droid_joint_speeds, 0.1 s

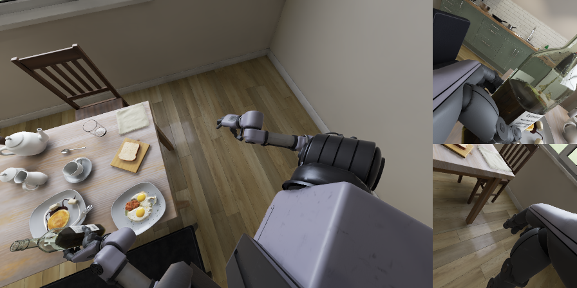R joints -33 39 128 15 -54 28, 336 -376 131, 0 0 -100, 100 0 0, 96, tips 15 -12 123, 26 105 124, 5 106 125, -16 106 122, -40 102 103. L joints 1 13 102 136 55 -44, 574 375 181, 93 7 -37, 8 -100 0, 56, tips 14 -11 124, 24 -81 126, 5 -82 125, -14 -82 122, -34 -76 110. Torso joints 513. Base. Camera 191 -47 850, 20 -30 -93, -83 -55 0

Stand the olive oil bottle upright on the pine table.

[0.01, 0.00, 0.00, 0.00, 0.00, 0.00, 0.00, 0.000, 0.000, 0.000, 0.000, 0.000, 0.000, 0.000, 0.000, 0.000, 0.000, 0.000, 0.000, 0.000, 0.000, 0.000, 0.34, -0.15, -0.73, -0.72, -0.32, 0.81, 0.58, 0.000, 0.000, 0.000, 0.000, 0.000, 0.000, 0.000, 0.000, 0.000, 0.000, 0.000, 0.000, 0.000, 0.000, 0.000, 0.000, 0.000, 0.000, 0.00]
